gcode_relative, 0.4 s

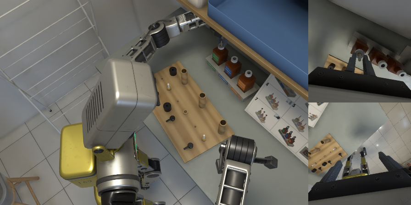R 379 -138 1209, 0 0 -100, 0 -100 0, 110. L 521 494 1013, 0 0 -100, 64 -77 0, 21. Base. Camera 242 -325 2049, -6 48 -88, 98 -12 -13

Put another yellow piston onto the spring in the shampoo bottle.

T2 G91 G1 X-0.2 Y0.1 Z3.9
